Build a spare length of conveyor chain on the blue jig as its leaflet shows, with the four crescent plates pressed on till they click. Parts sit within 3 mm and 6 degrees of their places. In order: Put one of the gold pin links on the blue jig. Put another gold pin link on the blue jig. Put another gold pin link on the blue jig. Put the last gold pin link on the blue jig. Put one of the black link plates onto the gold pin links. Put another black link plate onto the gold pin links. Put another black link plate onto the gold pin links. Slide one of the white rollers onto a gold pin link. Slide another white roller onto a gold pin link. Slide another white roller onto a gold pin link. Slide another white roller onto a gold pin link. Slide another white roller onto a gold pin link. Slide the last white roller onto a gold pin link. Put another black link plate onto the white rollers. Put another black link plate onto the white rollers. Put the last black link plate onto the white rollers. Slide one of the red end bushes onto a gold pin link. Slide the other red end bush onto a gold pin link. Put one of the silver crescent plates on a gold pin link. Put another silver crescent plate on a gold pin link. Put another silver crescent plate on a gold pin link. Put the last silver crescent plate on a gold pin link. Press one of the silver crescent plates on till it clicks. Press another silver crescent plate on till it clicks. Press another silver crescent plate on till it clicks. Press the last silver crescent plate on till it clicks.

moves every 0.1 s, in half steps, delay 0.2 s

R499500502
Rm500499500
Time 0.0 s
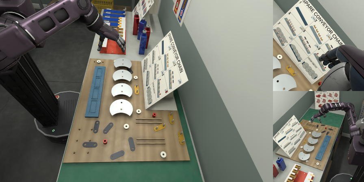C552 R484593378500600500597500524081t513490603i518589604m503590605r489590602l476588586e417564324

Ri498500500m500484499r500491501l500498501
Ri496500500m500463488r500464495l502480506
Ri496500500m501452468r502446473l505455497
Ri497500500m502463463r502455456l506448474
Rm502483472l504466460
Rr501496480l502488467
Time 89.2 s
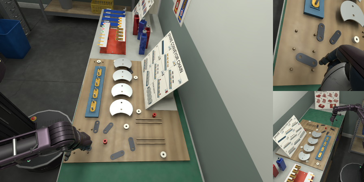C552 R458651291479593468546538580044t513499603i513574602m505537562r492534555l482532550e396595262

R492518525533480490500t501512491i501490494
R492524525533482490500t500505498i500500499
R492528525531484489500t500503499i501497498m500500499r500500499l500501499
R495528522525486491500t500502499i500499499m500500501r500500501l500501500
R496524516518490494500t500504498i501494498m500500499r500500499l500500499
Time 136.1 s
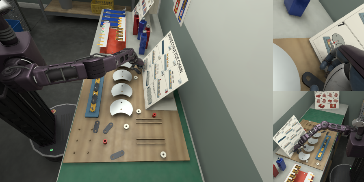C552 R520672433497600504581500558020t513517590i514563591m505537562r492534555l482533550e467610364

R497508501
hold
hold
hold
Rt501505500i501495500
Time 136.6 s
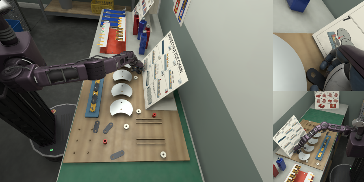C552 R520675433497600504581500558020t514517590i514563591m505537562r492534555l482533550e467611364

hold
Ri500495500
Ri500495500
Rt500501500i500495500
Rt500497500i501495500
Rt499496500i500495500
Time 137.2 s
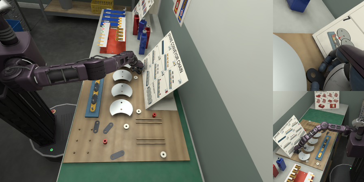C552 R520675433497600504581500558011t514522590i514555592m505537562r492534555l482533550e467611364

Rt500501499i500499499
Rt500506499i500497498m500500498r500500498l501500498
Rt501509498i501495497m500500497
Ri501493497r500500497
Ri502491496m500500497l501500498
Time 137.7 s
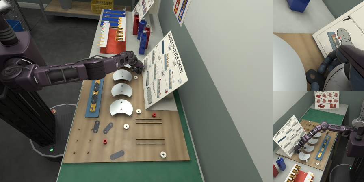C552 R520674433497600504581500558011t514522591i515554592m505537561r492534554l482533549e467611364

Rt500507497m500500497r500500498
Rr500500498l500500498
Ri501492496m500500497r500500498l500500498
hold
Rm500500498r500500498l500500498
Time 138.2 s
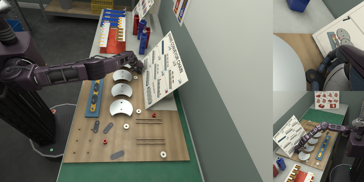C552 R520674433497600504581500558011t514522591i515554592m505537555r492533551l482533546e467611364

R497502501m500500498r500500498
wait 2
R499496502m500501499r500501499l500501499
R499490502
R497480501
R496472500
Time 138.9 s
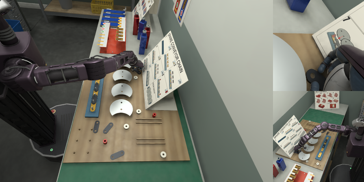C552 R520673434497600504581500558011t514522591i515554592m505538553r492534548l482534544e467611364

R497466501r499501499l500501499
R499462502
R499460502
R497460501
R494462498
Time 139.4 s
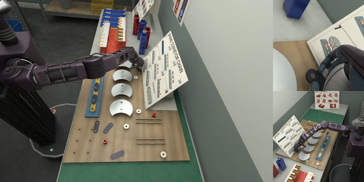C552 R520665434497600505581500558011t514522591i515554592m505538553r491535547l482535543e467607363

R490462498500502500500
R476468494499506502500
R462472488500508500500
R449478481500512500500
R440484477500516500500e486446470
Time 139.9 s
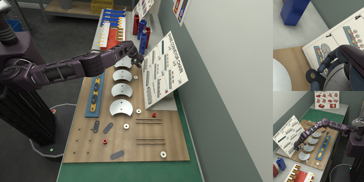C552 R515656432498600505584499554011t514522591i515554592m505538553r491535547l482535543e466600359

R436488477499518502500
R433492478497518501500
R436494477498518499500
R437496475500518500500
R434498476499518502500
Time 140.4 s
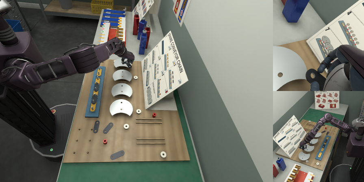C552 R499654425499600505591499540011t514522591i515554592m505538553r491535547l482535543e462588352

R434498476499520502500e485470494
R433500478497520501500
R433500478497518501500
R434502476500518500500
R434502476500520500500
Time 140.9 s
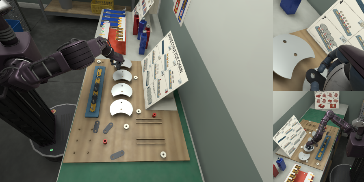C552 R482654419499600505597500524011t514522591i515554592m505538553r491535547l482535543e459581350

R434502476499520502500e486478512
R433504478497518501500
R435506479497516501500
R437510480499514502500e484480523
R445516481500512500500e478474532
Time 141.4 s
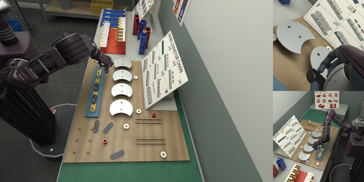C552 R466655413500600506600500508011t514522591i515554592m505538553r491535547l482535543e456577352

R454522485498510499500e486484533
R469524491e498500525
R483522495499502502500e504508517
R494514500e503506508
R497504501e501504503
